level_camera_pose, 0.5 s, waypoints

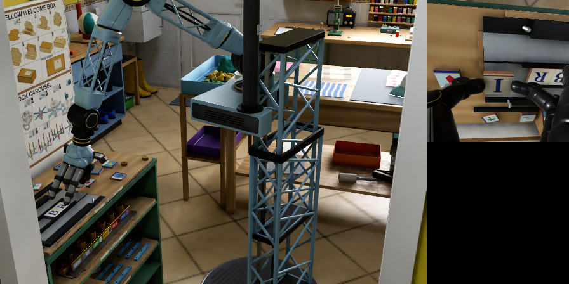R -501 921 1734, -19 98 1, -32 -5 -95, 41, tips 0 -33 158, 30 114 165, 0 31 161, -30 112 166. Base. Camera 978, 0 40 92, 100 1 0
R375730683481598501468495405041t500500500i500500500m500500500r500500500 B500500500

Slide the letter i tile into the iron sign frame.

R375735683490599498465495406026t500502499i500501499m500497499r500502499
